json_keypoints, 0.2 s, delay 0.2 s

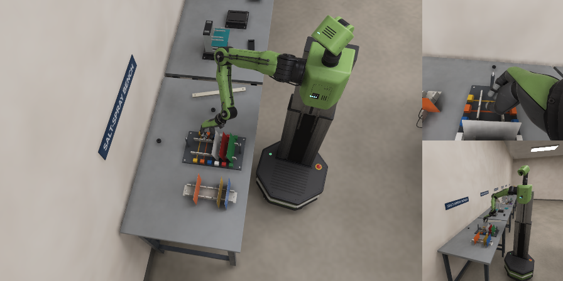R 279 -509 160, 46 1 -89, -11 -99 -6, 14, tips 15 32 125, 21 61 126, 4 61 125, -12 62 122. Base. Camera 1069 -81 1881, -40 -21 -89, -32 95 -8
{"arm": {"points": [224.3, -509.3, 266.9, 281.0, -491.7, 161.2, 277.2, -525.4, 159.0], "thumb": [15.3, 32.4, 124.7], "index": [21.0, 61.4, 125.6], "middle": [3.7, 61.3, 125.0], "ring": [-12.2, 61.7, 121.9]}, "base": [0.0, 0.0, 0.000]}

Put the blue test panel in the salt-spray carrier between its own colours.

{"arm": {"points": [222.1, -505.0, 275.7, 282.7, -510.4, 170.9, 270.9, -542.3, 171.2], "thumb": [15.3, 32.2, 124.8], "index": [21.0, 60.9, 125.6], "middle": [3.7, 61.2, 125.8], "ring": [-12.2, 61.3, 121.8]}}
